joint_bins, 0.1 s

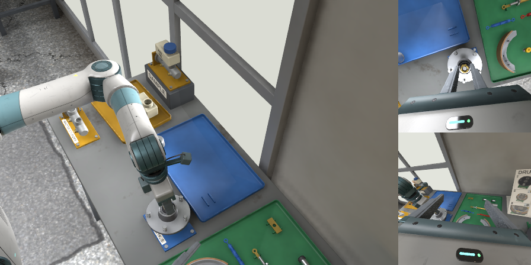R joints 24 52 33 140 -94 94 37, 485 -371 351, 79 44 -43, 30 -89 -35, 128. L joints 85 10 -82 109 -100 99 90, 519 -62 130, 14 -2 -99, -12 -99 0, 35. Torso joints 695. Camera 301 -598 1130, 33 55 -77, 87 -50 1

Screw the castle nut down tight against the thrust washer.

128 128 128 128 128 128 128 255 131 128 125 123 136 124 141 70 128
